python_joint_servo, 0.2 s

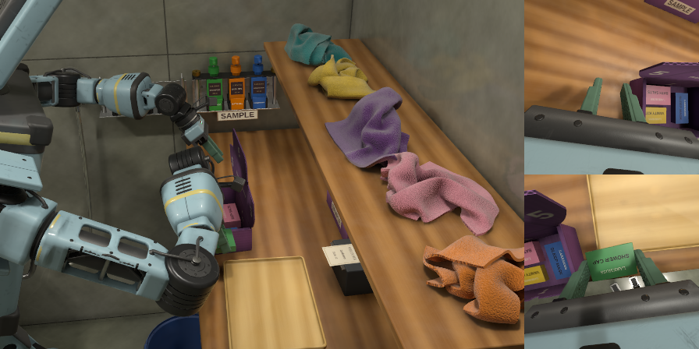R joints 80 29 -71 109 50 -101 84, 490 -125 112, 31 -8 -95, -24 -97 0, 69. L joints 82 47 -70 90 67 -53 23, 628 234 116, 51 -32 -80, -36 -92 14, 30. Torso joints 469. Base. Camera 76 -1160 937, 38 77 -51, 90 -44 1
right.servo_j([1.402, 0.511, -1.231, 1.907, 0.866, -1.762, 1.463])
right.gripper.move(0.069)
left.servo_j([1.440, 0.818, -1.230, 1.567, 1.169, -0.933, 0.400])
left.gripper.move(0.030)
torso.move(0.469)
base.move(0.000, 0.000, 0.000)

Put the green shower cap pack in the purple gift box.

right.servo_j([1.426, 0.360, -1.255, 1.782, 0.837, -1.770, 1.485])
right.gripper.move(0.066)
